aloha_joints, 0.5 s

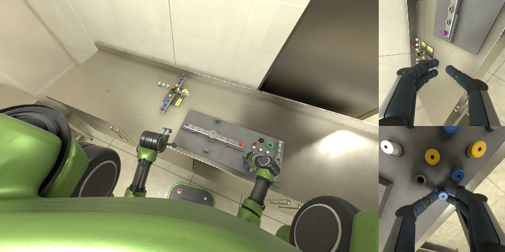R joints 21 -17 103 31 -65 121, 375 -289 39, -6 -3 -100, -86 -50 7, 13, tips 0 -15 145, 12 14 146, -12 14 146. L joints 0 -30 136 0 -96 0, 393 220 212, 77 0 -64, -64 0 -77, 13, tips 0 16 145, 12 -14 146, -12 -14 146. Torso joints 824. Base. Camera 94 16 941, 46 12 -88, 24 -97 0
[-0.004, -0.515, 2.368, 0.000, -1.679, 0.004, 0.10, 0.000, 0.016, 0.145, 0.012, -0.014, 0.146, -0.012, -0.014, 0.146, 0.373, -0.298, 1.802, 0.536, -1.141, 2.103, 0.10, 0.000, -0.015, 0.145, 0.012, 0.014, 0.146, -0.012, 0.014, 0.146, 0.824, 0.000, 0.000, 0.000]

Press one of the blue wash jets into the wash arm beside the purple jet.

[-0.004, -0.515, 2.368, 0.000, -1.679, 0.004, 0.11, 0.000, 0.016, 0.145, 0.012, -0.015, 0.147, -0.012, -0.015, 0.147, 0.313, -0.303, 1.890, 0.501, -1.186, 2.197, 0.00, 0.000, -0.008, 0.142, 0.012, 0.008, 0.144, -0.012, 0.009, 0.144, 0.824, 0.000, 0.000, 0.000]
